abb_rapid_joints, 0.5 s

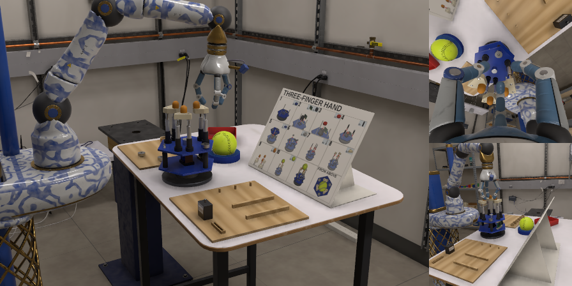R joints 7 27 -21 76 10 84 138, 514 -168 276, -7 5 -100, -97 -25 5, 43, tips 0 -30 146, 26 15 146, -25 15 146. Torso joints 561. Base. Camera -172 -1566 650, 42 85 -31, 89 -45 -1
MoveAbsJ [7.2,27.4,-20.8,75.6,10.5,83.7,137.7], vmax, fine, tool0;
g_MoveTo 43.5;
Set_thumb [0.0,-30.1,146.2];
Set_index [25.9,14.8,146.1];
Set_middle [-25.4,14.5,146.4];
Set_torso [561.4];
Set_base [0.0,0.0,0.0];

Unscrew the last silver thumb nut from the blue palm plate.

MoveAbsJ [5.6,30.8,-22.8,88.5,15.0,68.0,148.0], vmax, fine, tool0;
g_MoveTo 43.1;
Set_thumb [0.0,-29.4,146.2];
Set_index [26.1,14.9,146.2];
Set_middle [-24.7,14.4,146.3];
Set_base [0.2,0.0,0.0];
